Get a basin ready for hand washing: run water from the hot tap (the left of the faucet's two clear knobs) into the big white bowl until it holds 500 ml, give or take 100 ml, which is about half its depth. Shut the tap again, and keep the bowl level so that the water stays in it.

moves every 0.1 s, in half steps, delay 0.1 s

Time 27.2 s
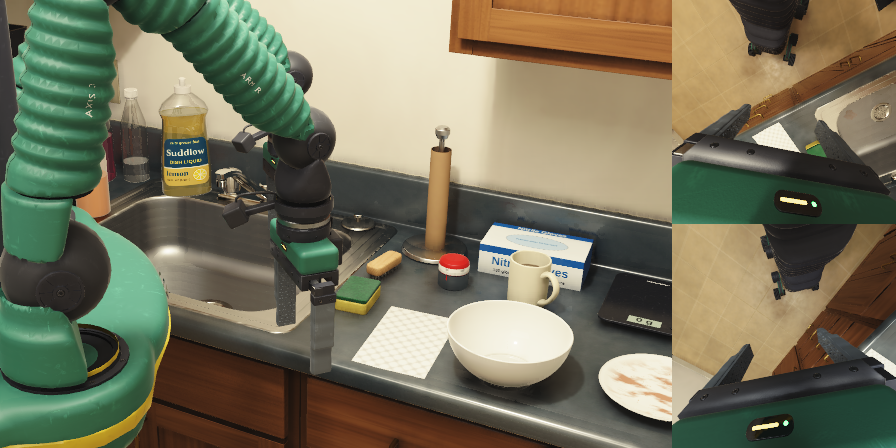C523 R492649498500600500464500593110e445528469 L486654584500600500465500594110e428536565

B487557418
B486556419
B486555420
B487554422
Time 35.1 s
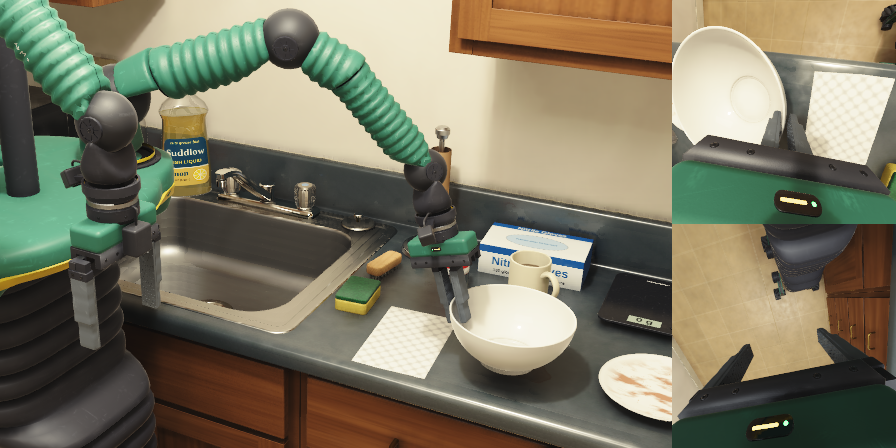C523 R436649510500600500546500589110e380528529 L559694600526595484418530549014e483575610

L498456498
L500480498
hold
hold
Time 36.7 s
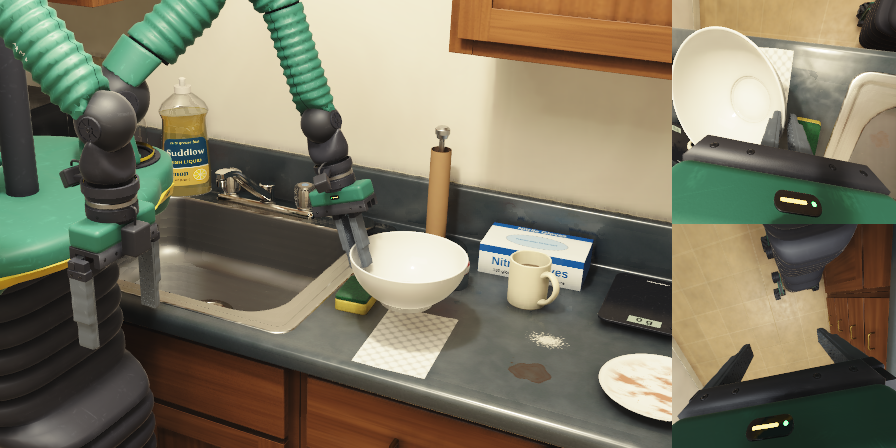C523 R436649510500600500546500589110e380528529 L515686632529594484417533545014e461550648

L410494562498496496500
L408498564498496498500
L408502564498496498500
L410504564498496496500
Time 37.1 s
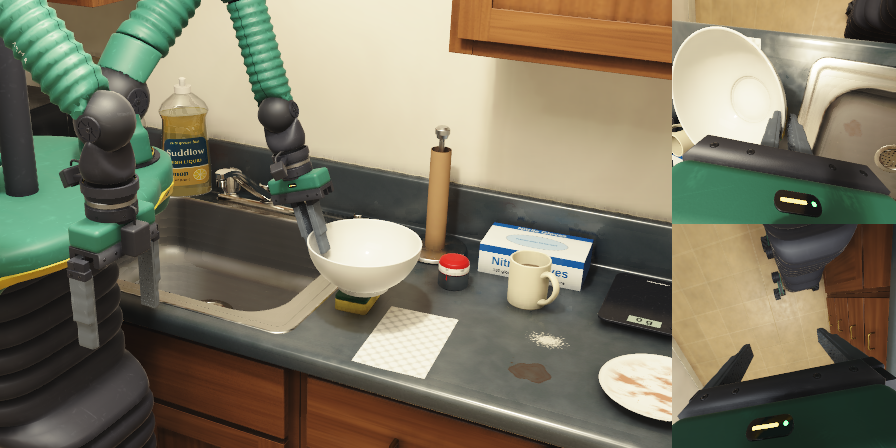C523 R435649510500600500546500589110e380528528 L496686646529594484417533544014e446549665

L410508564498496496500
L411512566498496498500
L413518566
L415522566
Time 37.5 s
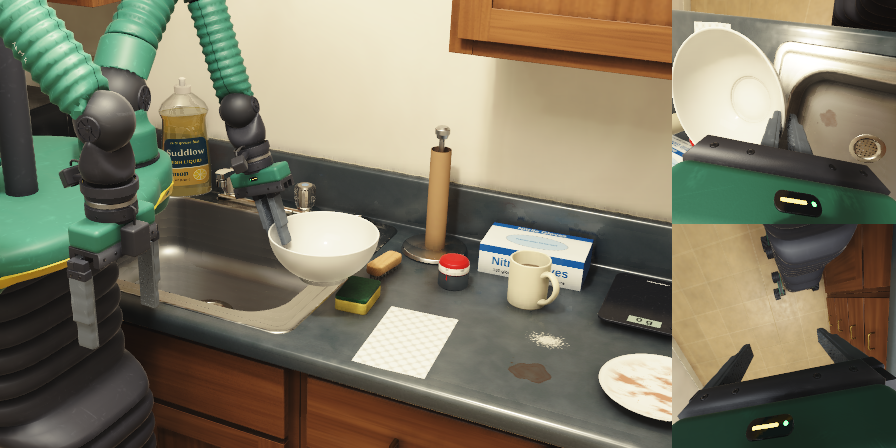C523 R435649510500600500546500589110e380528528 L477689660529594484416533542014e428552676

L417528565
L419532565
L423538565
L425542565
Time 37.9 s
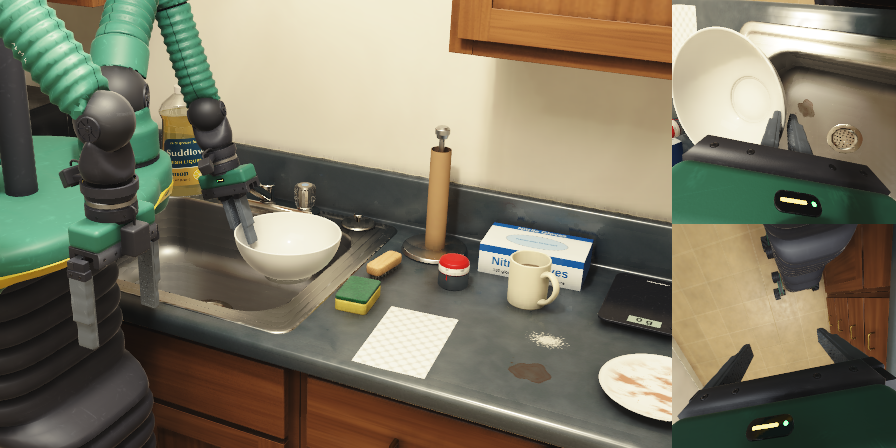C523 R435649510500600500546500589110e380529528 L459696675529594484416533542014e413558684

L427544564
L429544566500498496500
L431546568e464552522
L435548569e482552522
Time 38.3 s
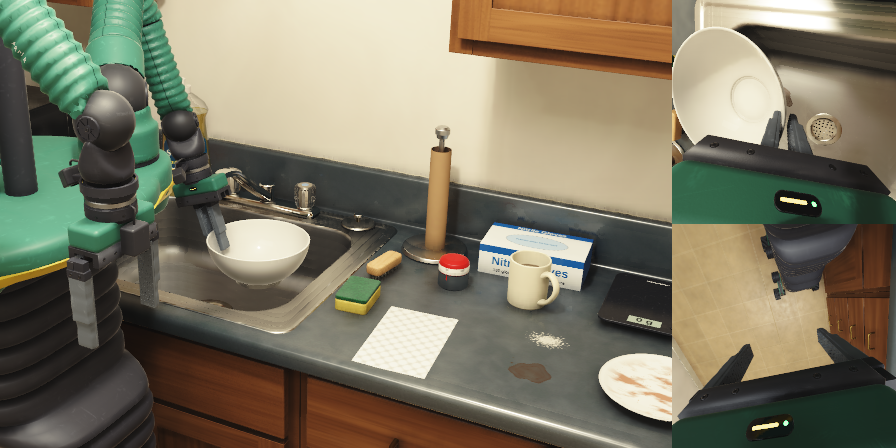C523 R435649511500600500546500589110e380529528 L444707689529594484416533542014e401568690

L442548573
L444548577
L448550578e500566522
L452550580e517570522
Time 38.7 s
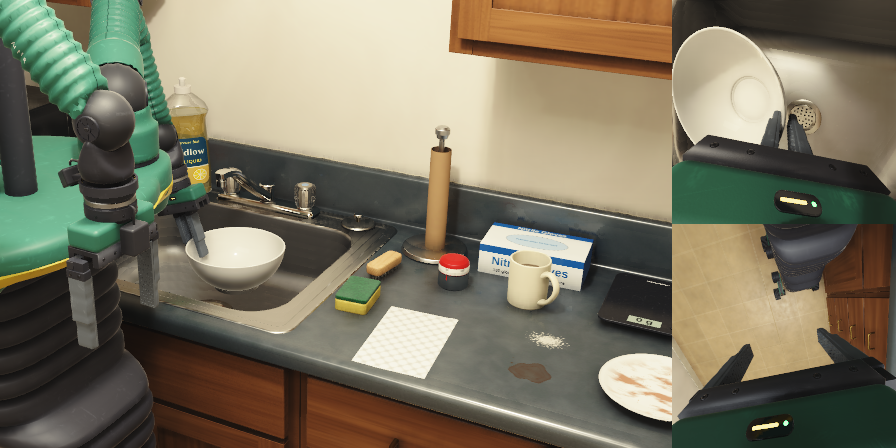C523 R435649511500600500546500589110e380529528 L431719705530594484416534542014e398580695

L460550579e526572519
L464548574e526582517
L470544562
L479540547
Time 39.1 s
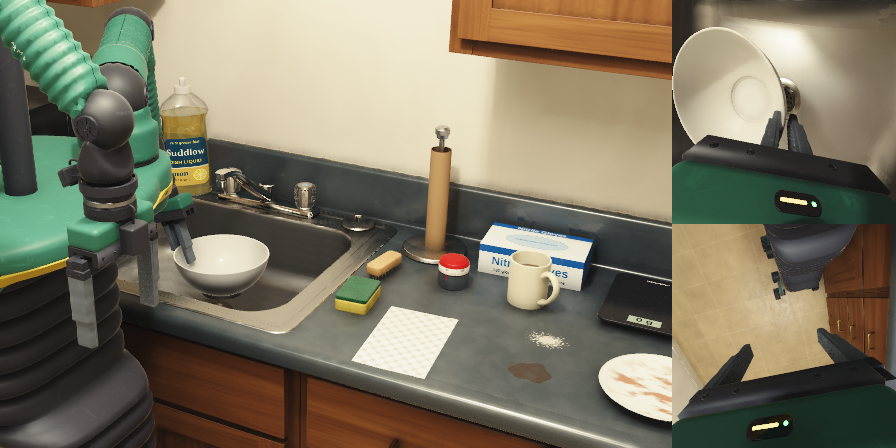C523 R435649511500600500546500589110e380528528 L422731722530594484416534541014e404597699

L487540530
L494540515
L497536506
L500526504
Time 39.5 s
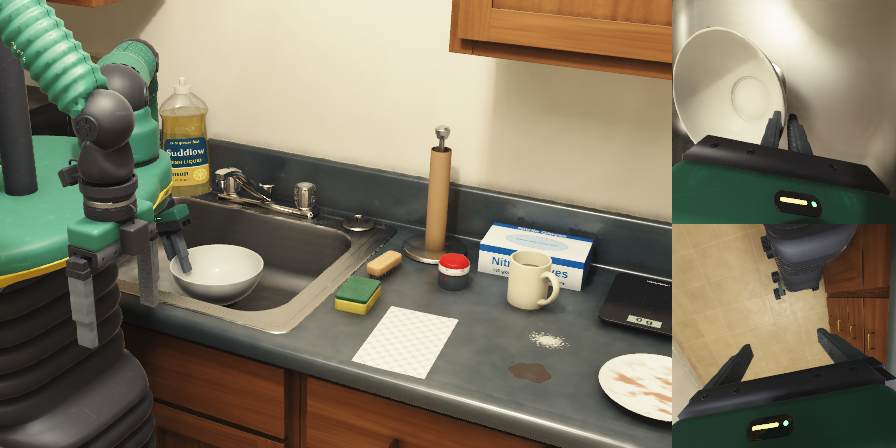C523 R435649511500600500546500589110e380528528 L418742730529594484415533542014e404611699

L500512502
L502500498
hold
hold
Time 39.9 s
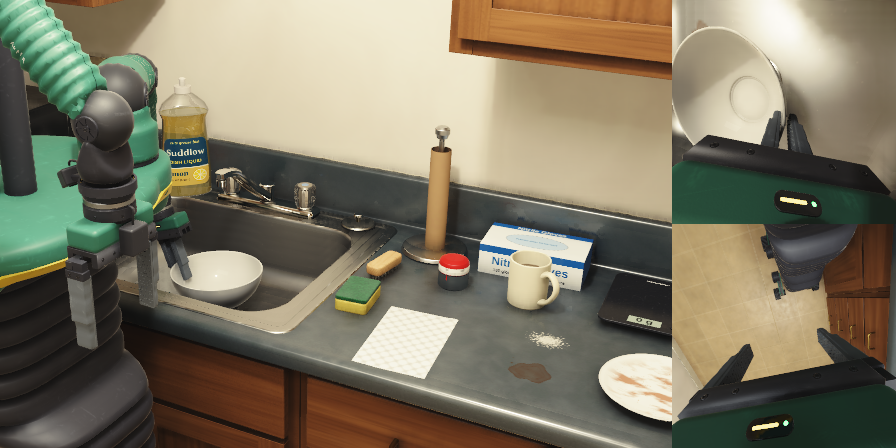C523 R435649510500600500546500589110e380528528 L418746731531594484416535541014e404617699

L500494500
hold
hold
hold
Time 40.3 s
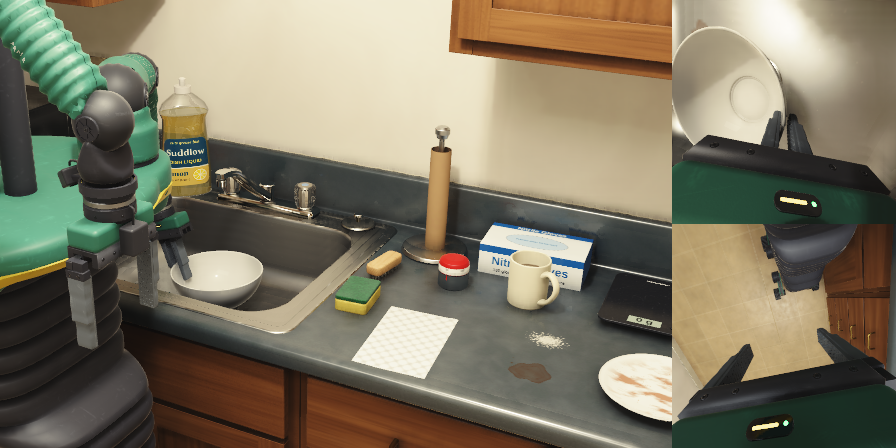C523 R435649511500600500546500589110e380529528 L418746731530594484416534541013e404617699

L498494498
hold
hold
hold
L500494498498500498527
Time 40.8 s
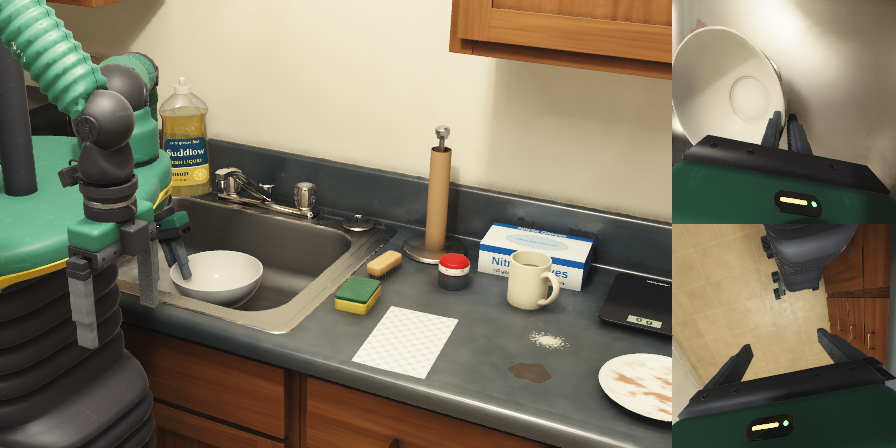C523 R435649511500600500546500589110e380529528 L418746731530594484415534541013e404616699

L500496498500500500500
hold
hold
hold
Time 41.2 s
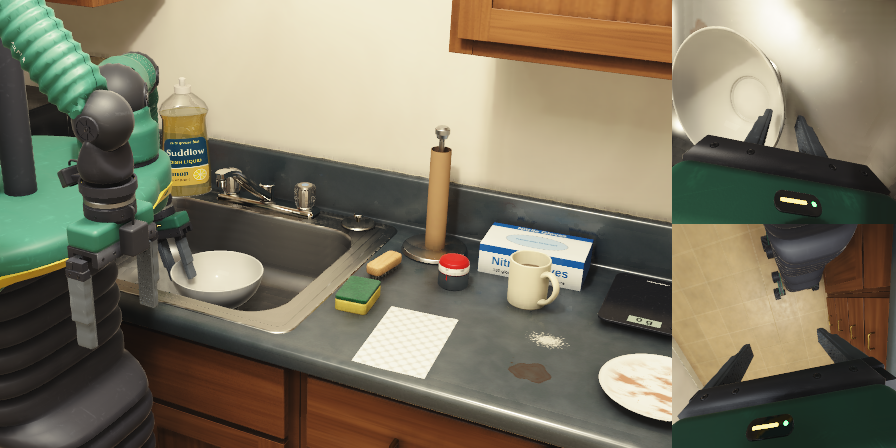C523 R435649510500600500546500589110e380528528 L418746731530594484415533542040e404616699

L496482498
L488458503
L483430512
L482410518500500500509
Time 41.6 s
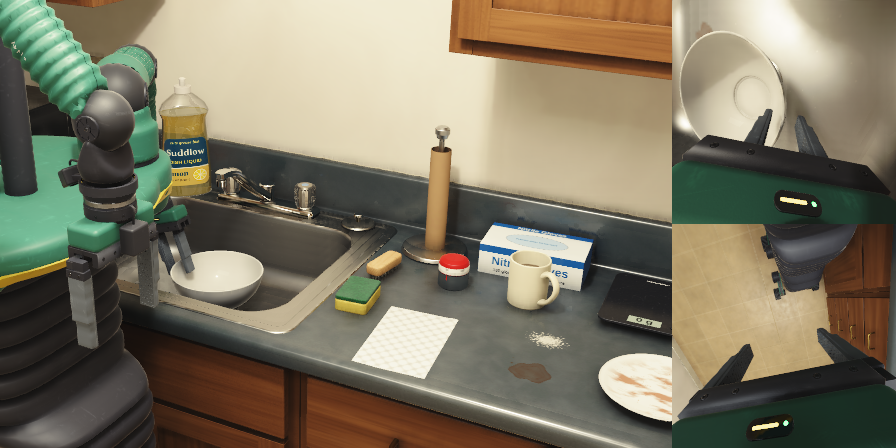C523 R435649511500600500546500589110e380528528 L417740732530594484415534541040e404612699

L491402527508498501500e504416500
L504402536521496504510e515398492
L519404544529494505500e516394484
L527406549531494507509e512404479
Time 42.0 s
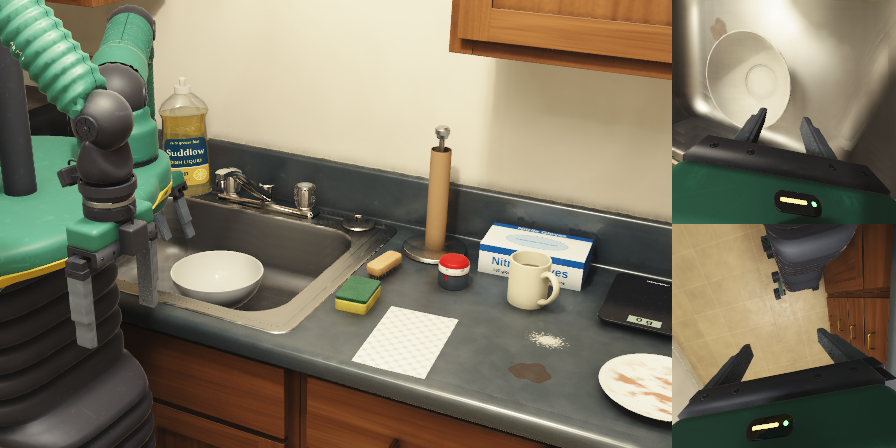C523 R435649511500600500546500589110e380529528 L416720739528596495414527543058e404593699

L530406551531494507500e515414474
L530406553531494507507
L532412555531492507500
L537422558531492505500
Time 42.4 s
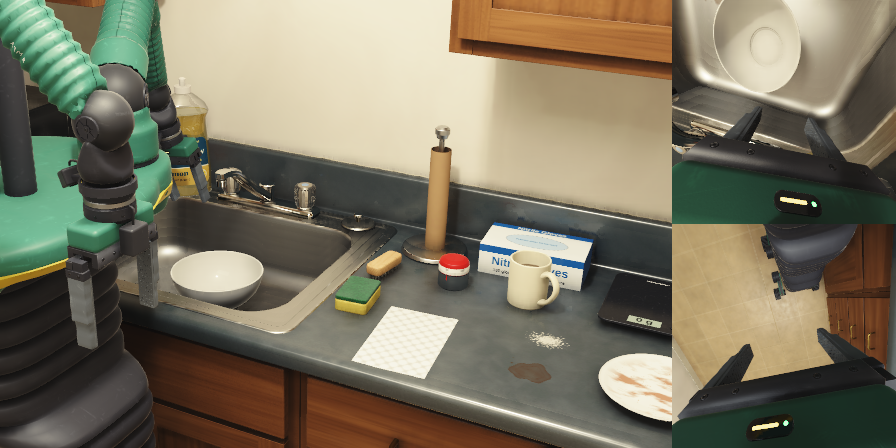C523 R435649510500600500546500589110e380529528 L422701751523596519411513543075e407574693

L544436568528492503500
L552450575526492501500
L554464575522492500500
L548476567520492500500
